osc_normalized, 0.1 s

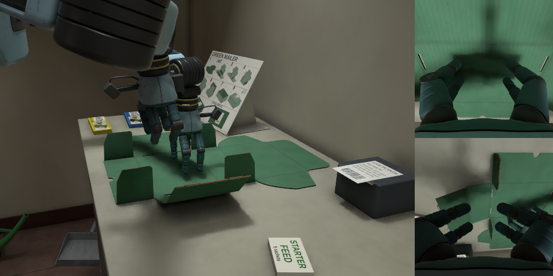R 352 -141 146, 9 7 -99, -1 100 6, 37, tips 19 -26 111, 19 26 111, -19 26 111, -19 -26 111. L 451 18 27, 0 0 -100, 1 -100 0, 74, tips 19 44 131, 19 -45 132, -19 -46 132, -19 45 132. Base. Camera 193 -816 391, 33 88 -33, 94 -35 1

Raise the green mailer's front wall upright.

[-0.053, 0.034, -0.076, -0.023, -0.022, -0.002, 0.35, 0.000, 0.000, 0.000, 0.000, 0.000, 0.000, 0.000, 0.000, 0.000, 0.000, 0.000, 0.000, 0.002, 0.002, 0.002, 0.000, 0.000, 0.000, -0.10, 0.002, -0.011, 0.000, 0.000, 0.000, 0.000, 0.000, 0.011, 0.003, 0.000, -0.006, 0.000, 0.000, 0.000, 0.000]
